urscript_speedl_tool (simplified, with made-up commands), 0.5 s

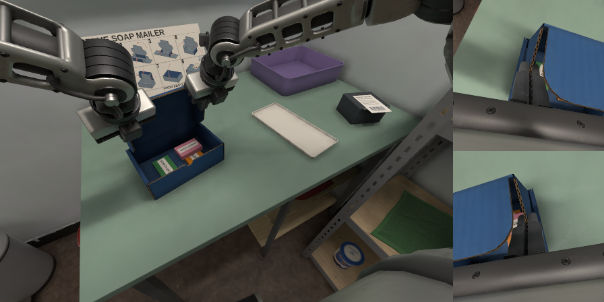R -65 280 449, -32 85 43, 81 1 59, 2. L -224 280 322, -35 85 40, 74 -1 67, 2. Base. Head -20 46. Camera 451, 0 72 70, 100 0 0

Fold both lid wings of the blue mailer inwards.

right: speedl(in_tool([-0.061, 0.002, 0.037, 0.03, 0.66, 0.00]), a=5)
right: rq_move(255)
left: speedl(in_tool([-0.061, -0.003, 0.038, -0.05, 0.66, -0.02]), a=5)
left: rq_move(255)
set_base([0.000, 0.000, 0.000])
set_head([0.00, 0.00])
